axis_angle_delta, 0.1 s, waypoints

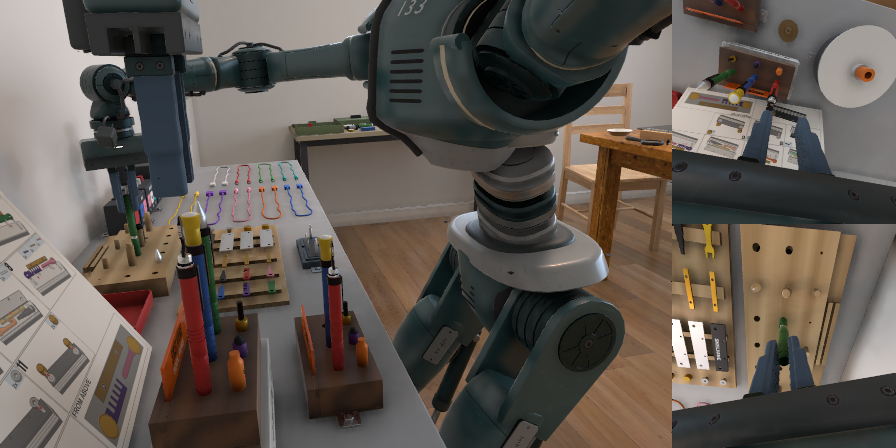R 561 -216 131, 0 -1 -100, 94 34 -1, 12. L 378 358 291, 2 -2 -100, 0 100 -2, 27. Base. Camera 320 700 354, -14 -94 -30, -99 16 -5

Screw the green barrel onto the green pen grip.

right position: -0.1 0.0 -0.6; rotation: 0.00 -0.01 -1.00 53.5; gripper: 0.0
left position: 0.1 -0.1 0.0; rotation: 0.38 0.92 -0.12 0.1
base: 0.0 0.0 0.0
